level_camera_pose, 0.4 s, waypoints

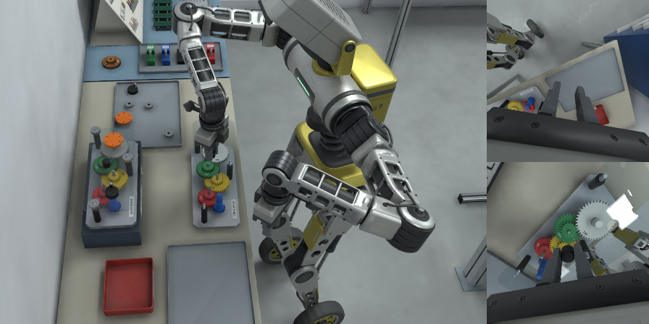R -29 1272 1125, 0 100 1, 45 -1 89, 21. L 120 1140 786, 0 100 0, -54 -1 -84, 26. Base. Camera 2261, 4 76 65, 100 -5 0
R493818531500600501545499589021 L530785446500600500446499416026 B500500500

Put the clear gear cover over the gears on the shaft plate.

R493822529500600500545500589000
